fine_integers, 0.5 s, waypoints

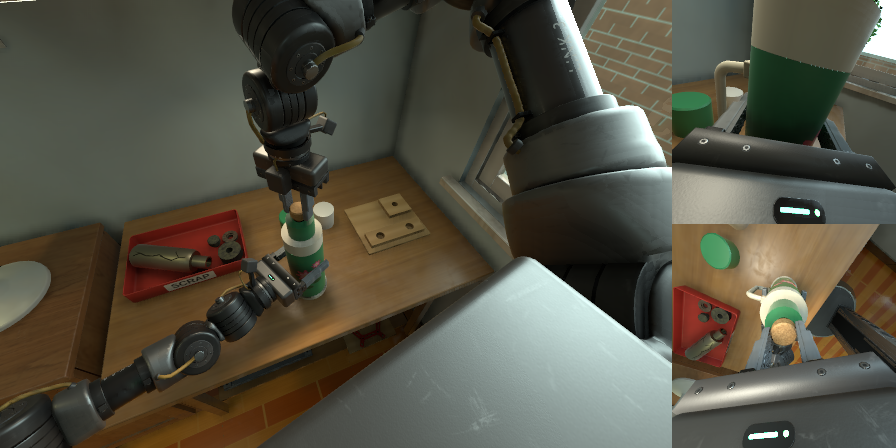R 447 -168 292, 0 0 -100, -87 -50 0, 32. L 451 -182 130, 23 -97 1, -97 -23 0, 82. Base. Camera 115 -42 657, 55 -35 -76, -54 -84 0
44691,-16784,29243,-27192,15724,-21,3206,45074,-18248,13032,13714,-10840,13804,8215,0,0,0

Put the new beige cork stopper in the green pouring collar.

44726,-16804,27652,-27196,15734,-11,0,45089,-18249,13020,13718,-10841,13799,7231,12,1,0
